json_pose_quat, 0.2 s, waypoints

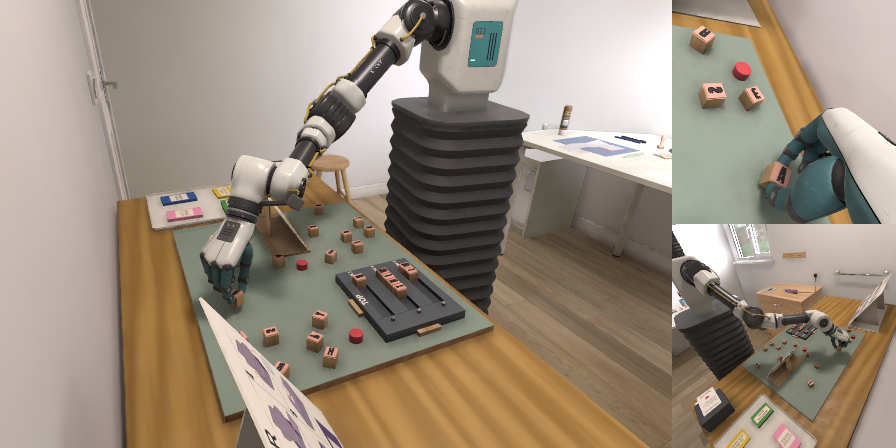R 433 -692 54, 0 0 -100, 77 -64 0, 8, tips 15 31 124, 15 63 125, 6 44 71, -10 40 63, -21 39 56. Base. Camera 1138 -700 534, -86 25 -44, 27 96 2
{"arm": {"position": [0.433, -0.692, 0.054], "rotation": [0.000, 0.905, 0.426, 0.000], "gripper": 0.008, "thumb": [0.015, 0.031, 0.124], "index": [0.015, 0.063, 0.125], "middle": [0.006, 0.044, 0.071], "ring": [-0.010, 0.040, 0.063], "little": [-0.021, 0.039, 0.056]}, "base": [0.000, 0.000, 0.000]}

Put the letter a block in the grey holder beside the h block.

{"arm": {"position": [0.433, -0.687, 0.077], "rotation": [0.000, 0.908, 0.419, 0.000], "gripper": 0.000, "thumb": [0.016, 0.043, 0.121], "index": [0.017, 0.050, 0.121], "middle": [0.006, 0.044, 0.068], "ring": [-0.010, 0.040, 0.060], "little": [-0.020, 0.040, 0.055]}}
